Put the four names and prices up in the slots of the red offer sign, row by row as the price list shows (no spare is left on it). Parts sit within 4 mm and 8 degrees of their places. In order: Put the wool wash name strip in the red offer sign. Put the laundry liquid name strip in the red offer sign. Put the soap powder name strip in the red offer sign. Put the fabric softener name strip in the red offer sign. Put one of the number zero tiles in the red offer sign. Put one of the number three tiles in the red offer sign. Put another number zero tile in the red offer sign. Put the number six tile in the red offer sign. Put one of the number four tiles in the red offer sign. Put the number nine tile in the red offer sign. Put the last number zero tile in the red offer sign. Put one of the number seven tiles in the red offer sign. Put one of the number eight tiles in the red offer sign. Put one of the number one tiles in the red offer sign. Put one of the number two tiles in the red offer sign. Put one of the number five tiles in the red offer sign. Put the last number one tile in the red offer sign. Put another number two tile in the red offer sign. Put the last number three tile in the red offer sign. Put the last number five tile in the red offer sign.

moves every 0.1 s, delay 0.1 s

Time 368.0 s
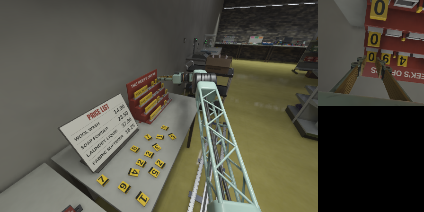C530 R504605569413518546454500411038e563560417 E477532

R500501500500499499510
hold
hold
hold
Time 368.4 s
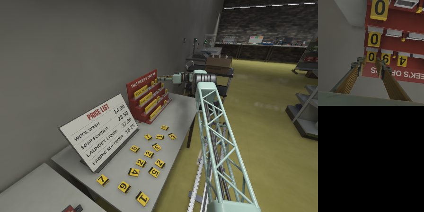C530 R504605569412518545454500411040e563561417 E477532

hold
hold
R501499499
R503498498
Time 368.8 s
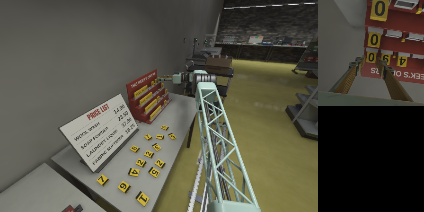C530 R504605569412518545454500411048e563561417 E477532

R507496496
R511495493499500500500
R513494487498500499500
R512494481497501497500
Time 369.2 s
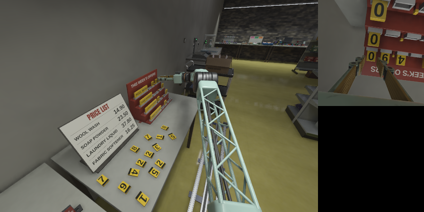C530 R507604567413518545454500411048e565557416 E477532

R507496474496501494500
R501499466494501491500
R496503460491501488500
R492505454490500486500
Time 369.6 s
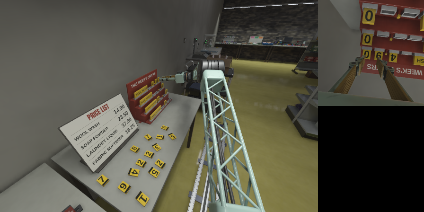C530 R510602559414523546452499412048e565538409 E477532

R489507451488500484500
R487509447487501483500
R485510443486501482500
R485512439485501481500
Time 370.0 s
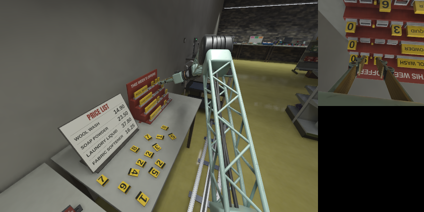C530 R506605537423544545448495415048e559511396 E477532

R483514437484501480500
R483514436484501480500
R483515436484501480500
R483517437484501480500
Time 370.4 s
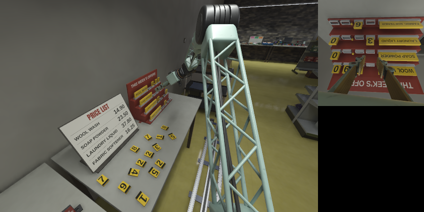C530 R500611512438568538443493418048e548489380 E477532

R483518437484501480500
R483519438484502480500
R483520439484502480500
R482520440484502480500
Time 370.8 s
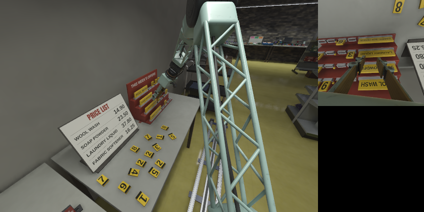C530 R493618485458587525438492422048e535477368 E477532

R483522440484502481500
R483523440485502481500
R484524440485503481500
R483526440485503481500
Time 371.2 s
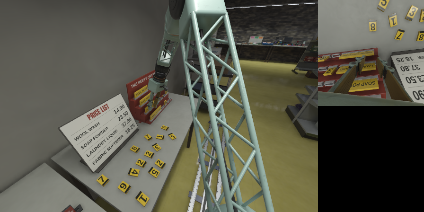C530 R486627460482598508433494426048e521473361 E477532

R483526441485503482500
R483528444485502483500
R485527448486502484500
R488525457489502486500
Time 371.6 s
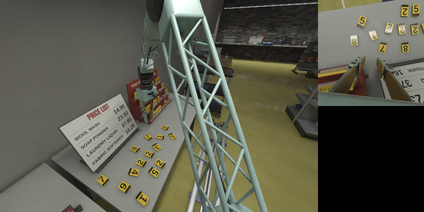C530 R479638435505599490428497430048e506476360 E477532

R490523467491502489500
R494519480494501493500
R496516490496501496500
R499509496
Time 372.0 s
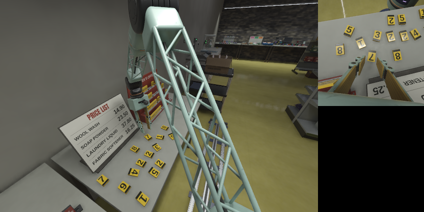C530 R476647420520596479427501432048e494482363 E477532

R499506499
hold
hold
R500500501
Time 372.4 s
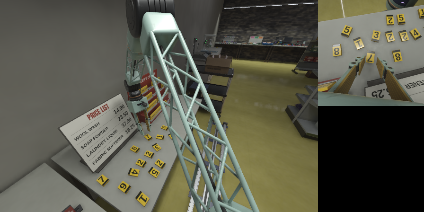C530 R475650419522595477426501432048e492485365 E477532

hold
hold
hold
R501503500
R502506500
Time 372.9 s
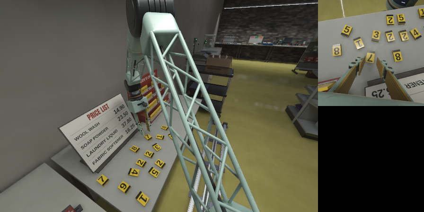C530 R475650419522595477426500433048e492485365 E477532

R503511501500500501500
R503514501500501501500
R502516500
R500514500
